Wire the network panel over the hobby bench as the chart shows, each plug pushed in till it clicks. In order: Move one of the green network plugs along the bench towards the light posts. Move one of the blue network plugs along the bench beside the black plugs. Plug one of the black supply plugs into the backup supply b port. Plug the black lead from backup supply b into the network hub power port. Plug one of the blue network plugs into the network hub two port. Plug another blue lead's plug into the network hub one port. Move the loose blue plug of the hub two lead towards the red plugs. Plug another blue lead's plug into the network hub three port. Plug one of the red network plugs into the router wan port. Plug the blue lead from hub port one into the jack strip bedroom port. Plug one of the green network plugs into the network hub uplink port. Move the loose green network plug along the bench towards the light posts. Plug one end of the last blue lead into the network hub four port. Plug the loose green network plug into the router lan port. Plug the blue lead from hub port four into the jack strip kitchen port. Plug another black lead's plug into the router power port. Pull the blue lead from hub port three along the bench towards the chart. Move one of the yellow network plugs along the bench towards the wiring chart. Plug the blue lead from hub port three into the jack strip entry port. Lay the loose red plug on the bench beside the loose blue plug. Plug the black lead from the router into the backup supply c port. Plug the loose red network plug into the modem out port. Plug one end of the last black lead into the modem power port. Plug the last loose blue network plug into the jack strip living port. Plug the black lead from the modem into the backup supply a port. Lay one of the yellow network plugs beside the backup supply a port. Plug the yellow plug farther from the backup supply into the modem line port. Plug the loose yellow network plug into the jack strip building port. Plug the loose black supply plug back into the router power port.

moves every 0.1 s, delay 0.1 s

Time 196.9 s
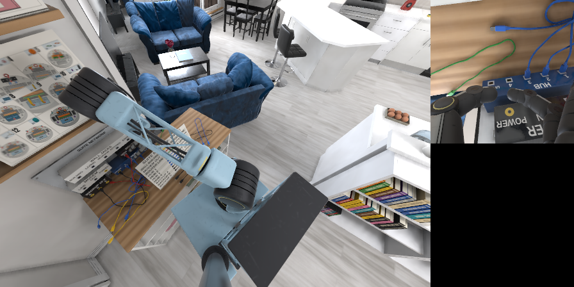C557 R375732401470594518428491431016t500480658i530625657m500519660r470625657e414567332

R520521501514516487500
R516515500510514489500
R511507499505511493500e516494535
R509501501503509495500e515495531
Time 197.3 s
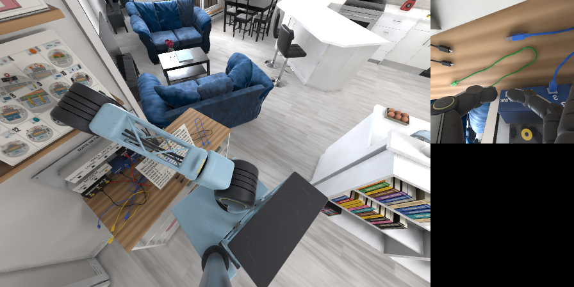C557 R383739402491593537416513447016t500480658i530625657m500519660r470625657e415570335

R508503497501509495500e511499523
R506503497501509495500e507502518
R508503498501510496500e506503516
R512501494499517497500e510501521
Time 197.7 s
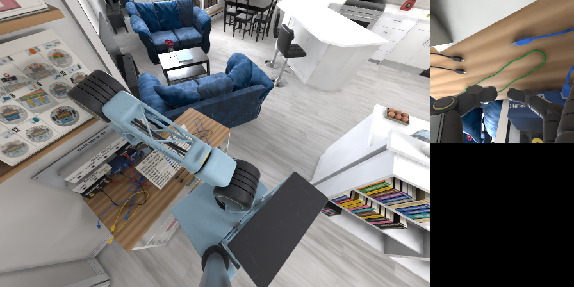C557 R387740401503592540411520459016t500480658i530625657m500519660r470625657e418570343

R514499488496525497500e515500527
R513498485495530500500
R510498484496532503500
R505499484498532506500
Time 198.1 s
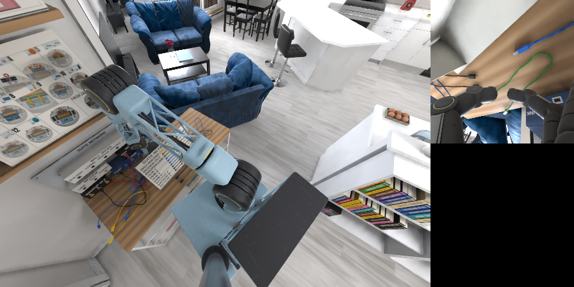C557 R392740395517593531402520495016t500480658i530625657m500519660r470625657e422570350

R502501485500531508500
R498503487502531509500
R495503488503530509500
R492503489504528509500
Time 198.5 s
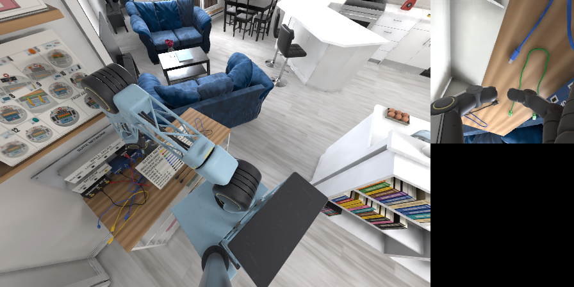C557 R392740389519595524409508541016t500480658i530625657m500519660r470625657e420569347

R492503491504526508500
R492503493504521507500
R492503495504516506500
R495502497503511504500
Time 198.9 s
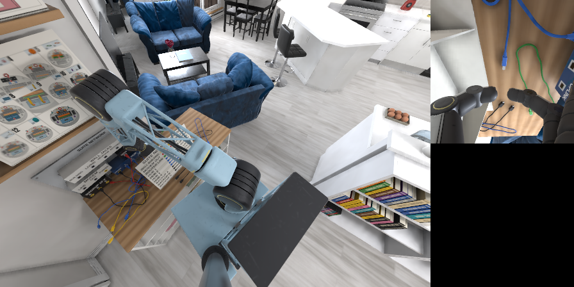C557 R389742385516596523429495570016t500480658i530625657m500519660r470625657e416570339

R496501498502507502500
hold
hold
R500500499500500500500
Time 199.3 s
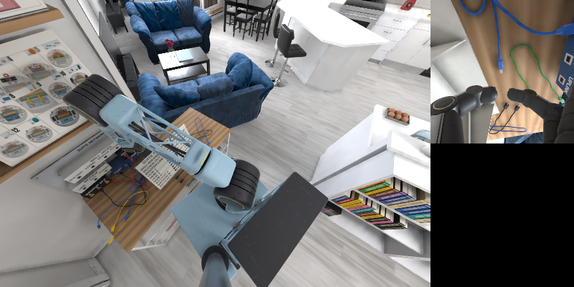C557 R387742385516596524436491576016t500480658i530625657m500519660r470625657e415571337

hold
Rt500499500
R499504499501499499500
R498510498501499497500
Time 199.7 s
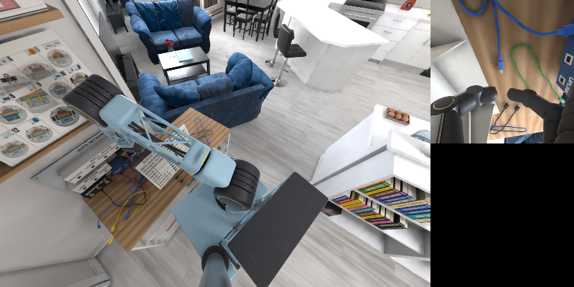C557 R387742385516596525436491577016t500479658i530625657m500519660r470625657e414572336

R495516497502499496500
R494521498503498495500
R495524497503498495500e485528490
R495524497503499495500e487528492
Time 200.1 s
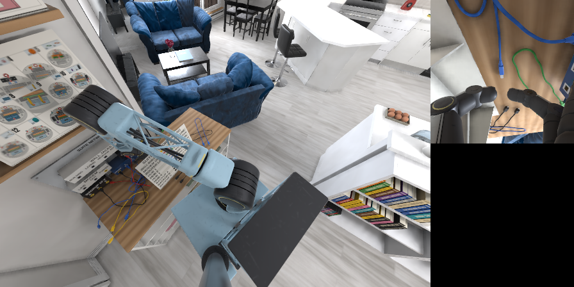C557 R385750384521594528434493575017t500479658i530625657m500519660r470625657e408582333

R496523498503499496500
R497524498502499497500
R498523498501499499500
R500521500
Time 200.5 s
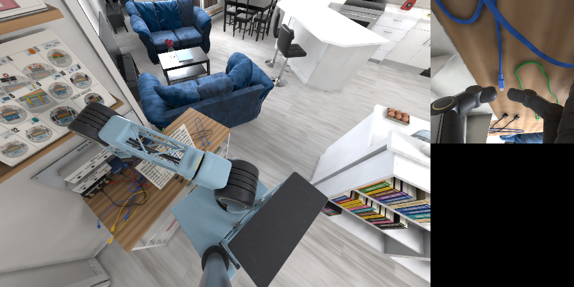C557 R384760383526591531433494574017t500479658i530625657m500519660r470625657e404593331

R500515500
R500509500500500500500
R500505500
R500504500
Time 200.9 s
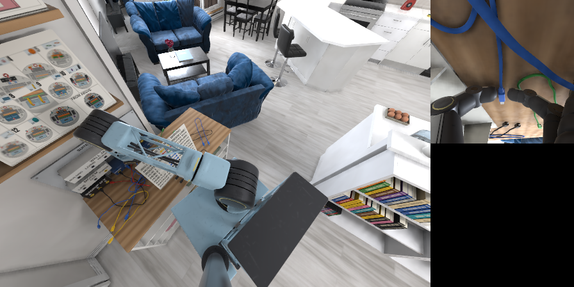C557 R384766383527591531433494574017t500479658i530625657m500519660r470625657e403598331

hold
R500502500i500502498
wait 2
Rt500502501i500499501m500497500
R499502501t500504501m500495500
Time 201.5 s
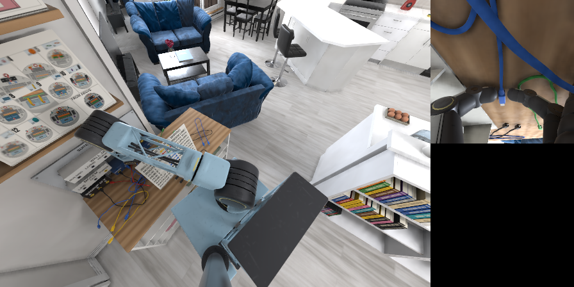C557 R384767383526591531433495574016t500479657i530626656m500519660r470625657e402598331

R499502502m500495500
Rt500504501m500495500
Rt500503501m500495500
Rt500500499m500496498r500499501
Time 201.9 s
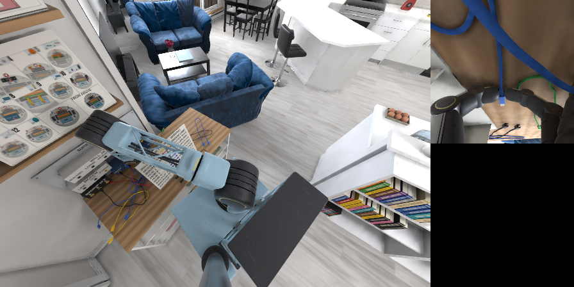C557 R383767383526591531433494574007t500483657i530625657m500513661r470625657e402598331

Rt500506496i500496503m500486491r500494505
Rt500512492i500493506m500478484r500493506
R500500500t500514492i500492507m500477484r500492506
R501497500t500516492m500476484r500492506
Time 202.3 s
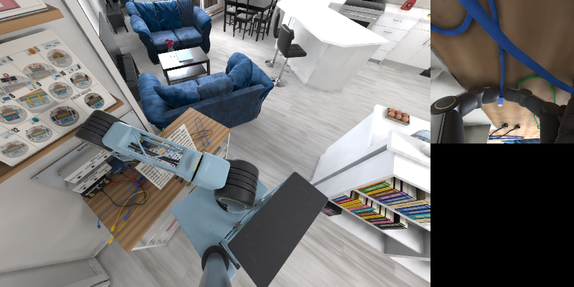C557 R383767383526591531433494574005t500483657i530623658m500511659r470618662e402598331

R501491500t500516491i500493506m500475484r500492506
R501485500i500490508r500492505
R500481500t500515491i500490507m500477484r500492505
R500480500t500512493i500490507m500482488r500492505
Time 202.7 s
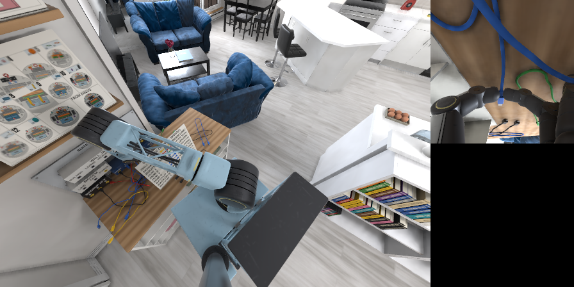C557 R384761383526591531433494574004t500483658i530613667m500511660r470608669e404593330

R500486500t500508495i500492505m500487492r500492505
Rt500507496i500493504m500488493r500492505
Rr500491504
Ri500496502r500494503
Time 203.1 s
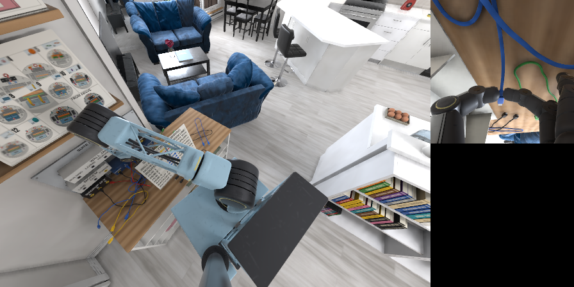C557 R384758383526591531433494574004t500483658i530604673m500511660r470599675e405590330

R501500500i500496502r500496502
R503499501500499500500
R505499503499499501500i500496502
R510497507498498502500
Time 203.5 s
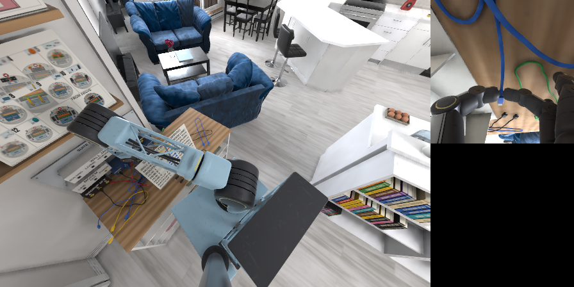C557 R385757384526592531432494573004t500483658i530600674m500511660r470595676e405589331

R515496511498497503500
R518496517497496504500t500508495i500498501m500487492
R519496521496496504500m500488493r500499500
R520495525496495504500t500509495m500486491
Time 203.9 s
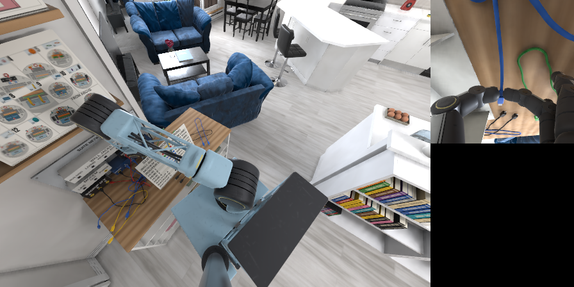C557 R392756390519594528428494569004t500483658i530597676m500511660r470595677e409584338

R520495526496495504500t500511494m500483489
R518496527497495503500t500512492m500481487
R518497527497494502500t500514491m500478485
R517497526497494502500t500516490m500476483r500501500
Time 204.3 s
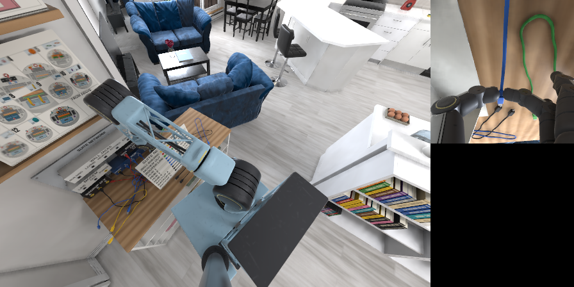C557 R399754401513596525423494563004t500483658i530597676m500511660r470594677e417580351

R515497524498495502500m500475482
R512497519499496501500
R509498514499497501500t500515491i500499500m500477484r500499500
R507499510499498501500t500513492m500479486e510498513
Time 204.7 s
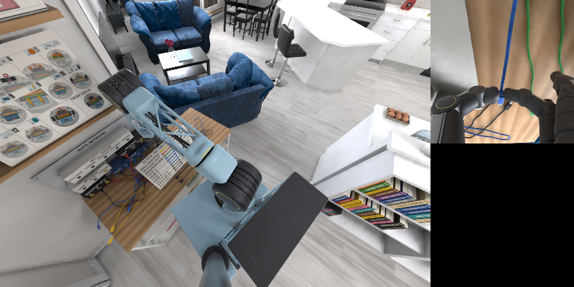C557 R405753410509597524419494558004t500483658i530596676m500511660r470595677e424578360

R506500507500499500500t500511493i500498501m500483489r500498500e507499509
Rt500510494i500497501m500484490e503500504
Rt500507496m500488493
hold
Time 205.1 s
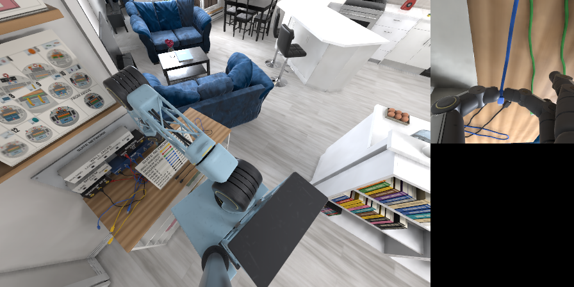C557 R406753411509597524418494557004t500483658i530593677m500511660r470592677e426578362

Rr500501500
Ri500501499
hold
Ri500514493r500513494
Ri500516492r500516491
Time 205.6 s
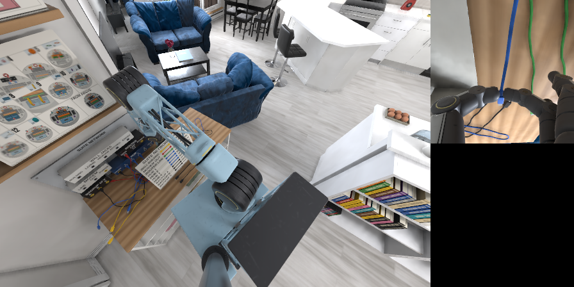C557 R406753411509597524418494557004t500483658i530593677m500511660r470594677e425578362

Ri500516491r500516491
Ri500515490r500515490
Ri500515489r500515489
Ri500512491r500513490
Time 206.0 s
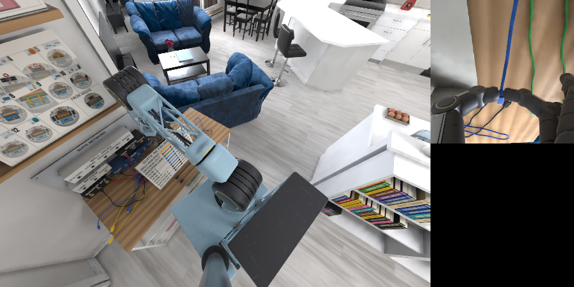C557 R406753411509597524418494557004t500483658i530614665m500511660r470614665e425578362

Ri500509493r500510492
Ri500505495
hold
hold
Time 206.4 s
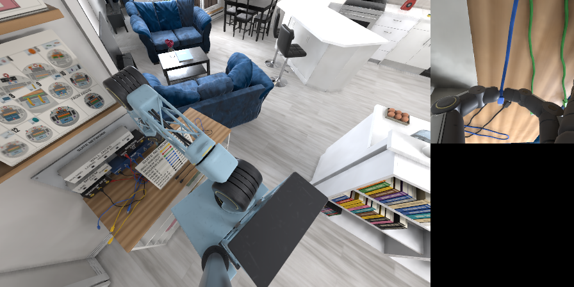C557 R406753411509597524418494557004t500483658i530625656m500511660r470627655e425578362

R501498500499497499500
R501497500499493498500
R501495499499487495500
R500494498499482493500
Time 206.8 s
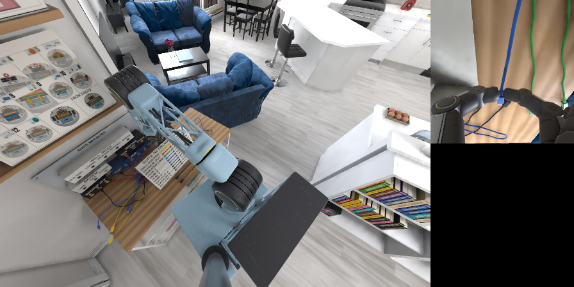C557 R406752411510597524414496551004t500483658i530626655m500511660r470626656e426577363

R499492499499478492500
R498491500500475491500
R496489502501474491500
R493488502502473493500
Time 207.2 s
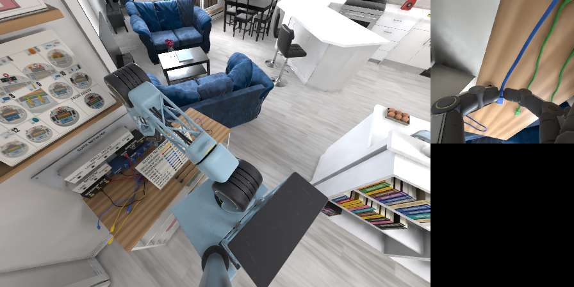C557 R405749411513595527402508519004t500483658i530626655m500511660r470626656e426575361

R491488504502473495500
R489487505503474497500
R485486507503474500500
R481484506501474502500
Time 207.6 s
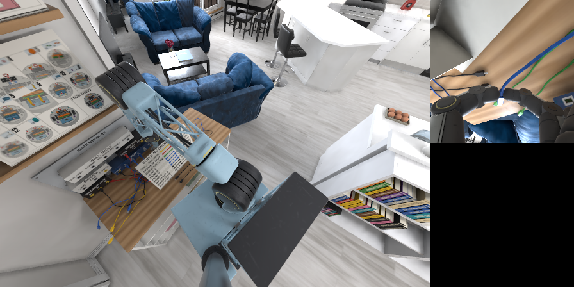C557 R402744413509594534402515484004t500483658i530626655m500511660r470626656e424572356

R479483505500474504500
R478482503498475506500
R475479497496477508500e493489477
R474477494494480510500
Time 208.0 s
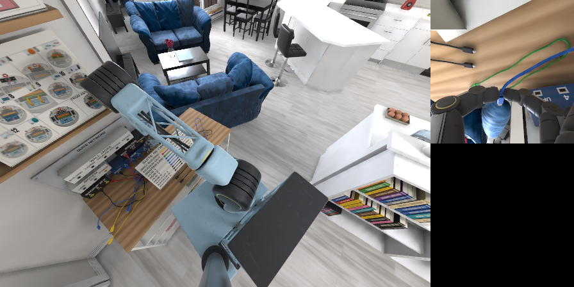C557 R391736415487594533418508444004t500483658i530626655m500511660r470626656e422566346

R473477489491482512500
R474477486489485513500
R479478485489488513500e519487517
R482480485489491512500e516491515
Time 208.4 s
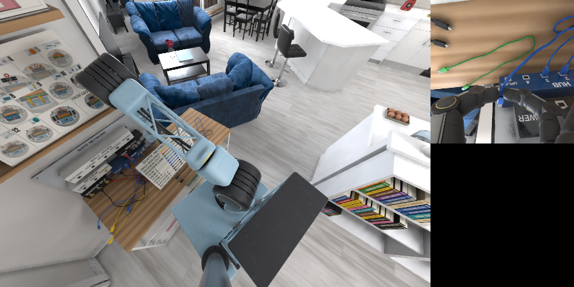C557 R379726408465593515435487425004t500483658i530626655m500511660r470626656e427560349

R487487487491495509500
R492492493494497506500
hold
hold
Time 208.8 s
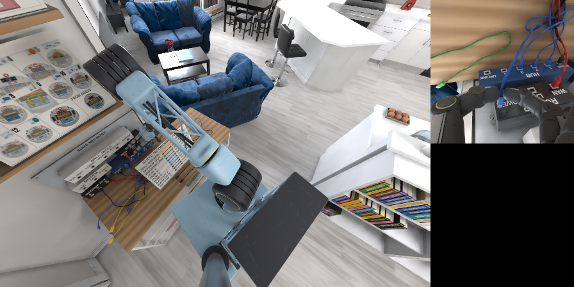C557 R374721404454589502443472422004t500483658i530626655m500511660r470626656e431558352

hold
R500500500
R500499499499500501500
R498498498498499501500
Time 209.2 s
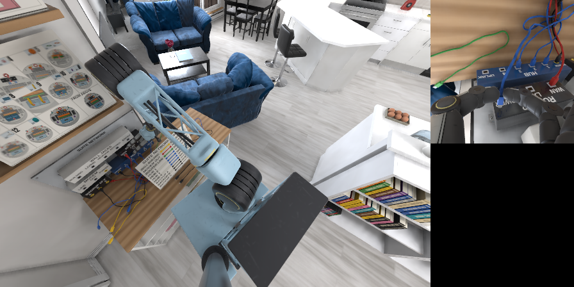C557 R374721404454589501443472423004t500483658i530626655m500511660r470626656e431558353

R496496496497498502500
R492492491495497505500
R489488486492496508500
R486485481488495510500
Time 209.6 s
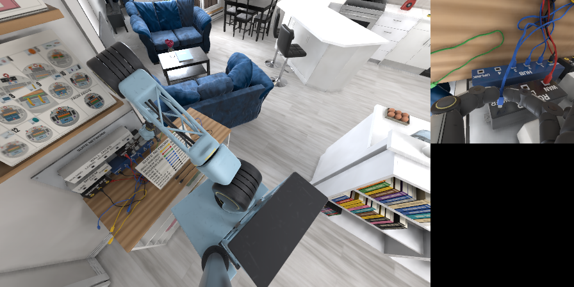C557 R372719401450587496447466423004t500483658i530626655m500511660r470626656e433558354

R483483477485494512500
R481483474483494513500
R481483472482495512500
R480485472481496512500
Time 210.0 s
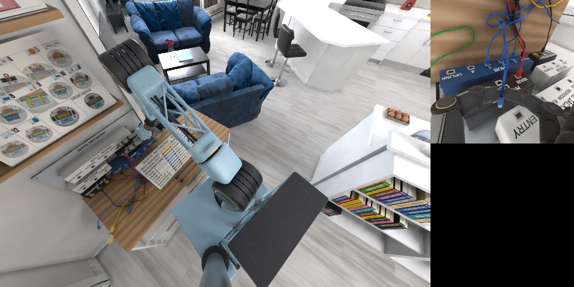C557 R364711390437573473462440430004t500483658i530626655m500511660r470626656e437559363

R479487470481496512500
R479490470481497512500
R478491471480498511500
R479493470479498511500
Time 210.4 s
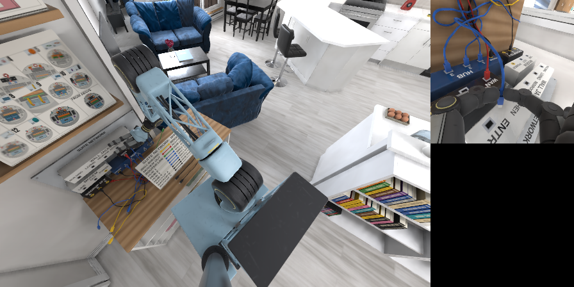C557 R354705377428551453476418448004t500483658i530626655m500511660r470626656e438568370

R480495472479499511500
R482498474479501511500
R483499475478502511500
R483501477480502511500
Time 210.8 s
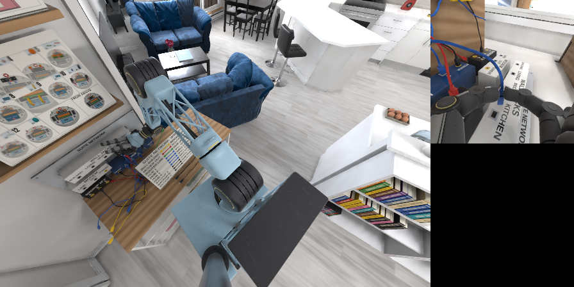C557 R345702364423523441490404475004t500483658i530626655m500511660r470626656e438583379

R484503480482502511500
R487505482486502509500
R489505484490502507500
R492504489493502505500
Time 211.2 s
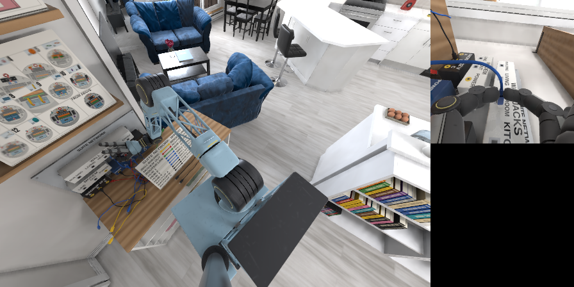C557 R339703356420498440504400499004t500483658i530626655m500511660r470626656e436599383

R495503493496501503500
R498502497
R499500499500500501500
hold
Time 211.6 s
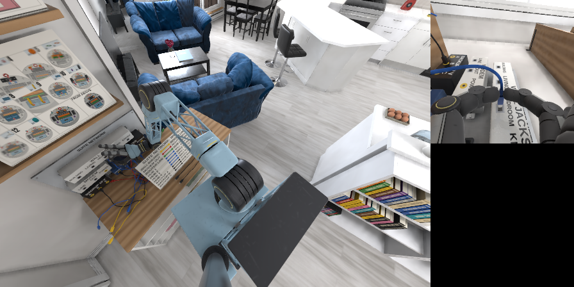C557 R337704353419492442508400504004t500483658i530626655m500511660r470626656e436603383

hold
hold
R499499501500502500500
R497498502499503499500
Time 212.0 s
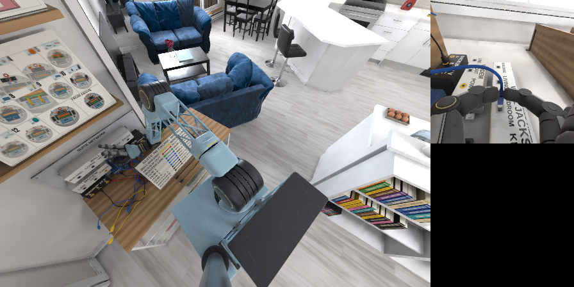C557 R336704353419491443508400503004t500483658i530626655m500511660r470626656e436603384

R496498503499503499500
R496499503
R496500502500501500500
R496500502
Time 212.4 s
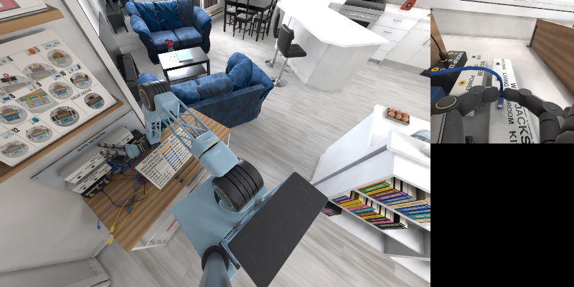C557 R335703355417491445507400504004t500483658i530626655m500511660r470626656e436603383

R496500503
R496500503
R496500503501500501500
R496500503
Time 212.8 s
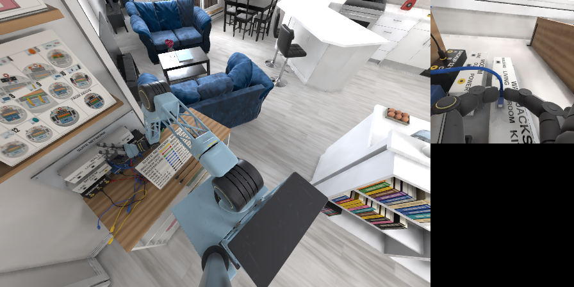C557 R333703356417491445508400504004t500483658i530626655m500511660r470626656e435603383

R495500504
R495499504
R495499504
R495500503
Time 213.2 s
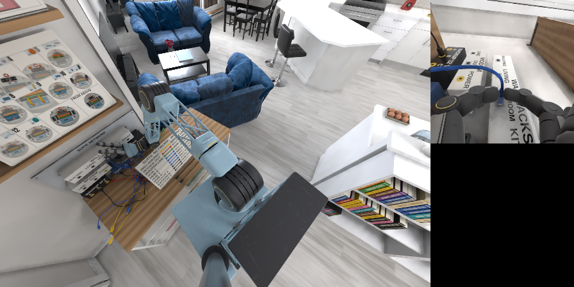C557 R332703357417491445508400503005t500483658i530626655m500511660r470626656e435604383

R494500503
hold
hold
Ri500500501
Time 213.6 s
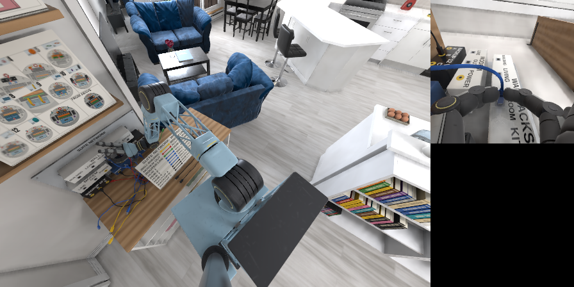C557 R331703357417491445508400503005t500483658i530626655m500511660r470626656e435604383

hold
hold
R498499502500500501500
hold
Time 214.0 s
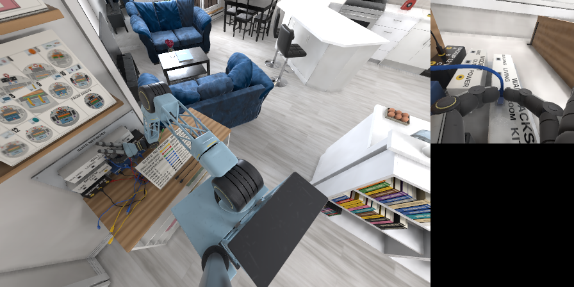C557 R331703357417491445509400503005t500483658i530626656m500511660r470626656e435605383

hold
R497500502
R495500504
R494499505
R493499506
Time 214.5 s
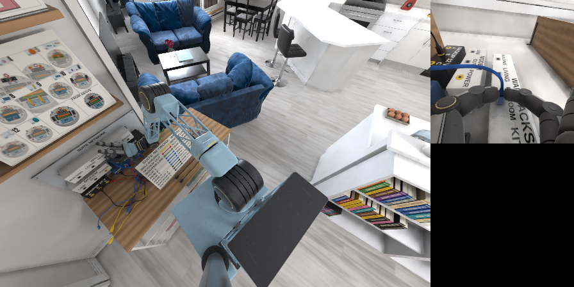C557 R330703358417491445509400503005t500483658i530626656m500511660r470626656e434605383

hold
hold
hold
R497500502t500505498m500492496
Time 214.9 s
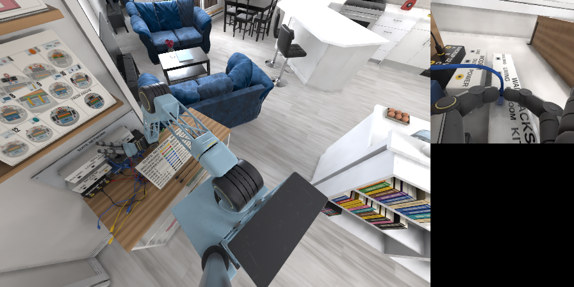C557 R330703358417491445509400503005t500483658i530626656m500511660r470626656e434605384

R501500500500500500500t500501499m500498499
R504499503501499499500t500499500m500501500
R507498509502498498500
R515497516507498496500t500499500m500501500
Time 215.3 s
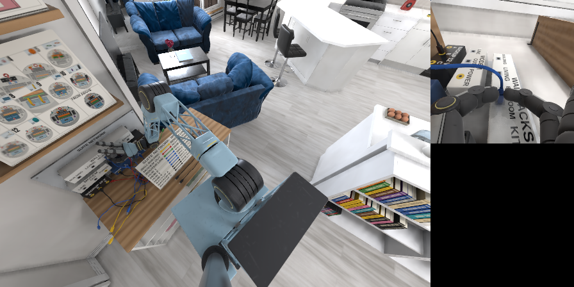C557 R332703359417493445507400502007t500482658i530626656m500512660r470626656e436603383

R521495519512497493500t500498500m500502500
R524493520517497489500t500496500m500506500r500499501e511452495
R525494520522498486500t500497500i500499501e510444488
R527497524525498485500t500499500e506440478
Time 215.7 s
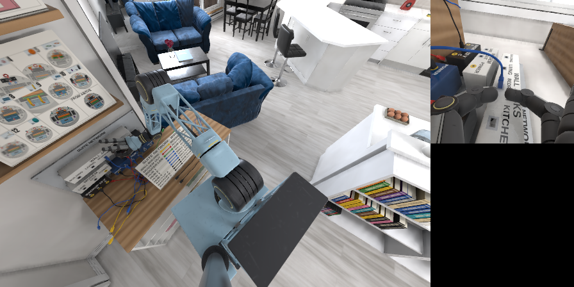C557 R340702366419514443496402482012t500480658i530626656m500516660r470626656e439591382

R529500527526499484500e503443472
R530504531527500483500
R533508535526500483500
R533513537525501483500
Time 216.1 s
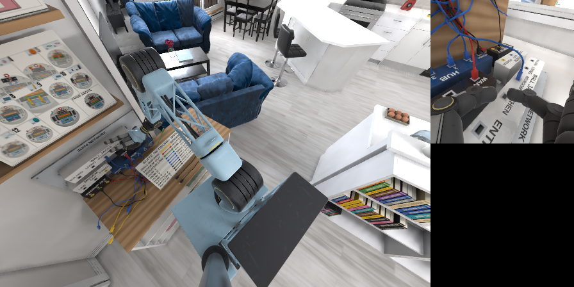C557 R355704381429556458473422444015t500479658i530625657m500518660r470625656e440564370

R532517538524502483500
R531521538523504483500
R531524538522504483500
R532526539520505483500
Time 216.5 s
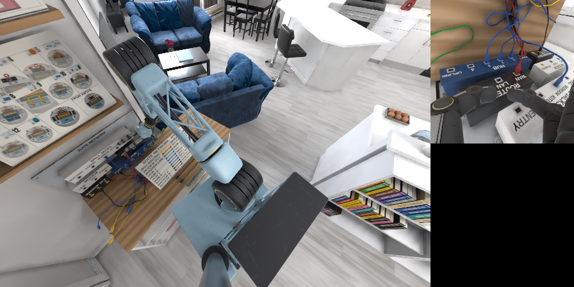C557 R369714399444581484455453424015t500479658i530625657m500518660r470625656e438557361

R533526539519506484500
R534527539518508484500
R536526538517509485500
R538525538516510486500
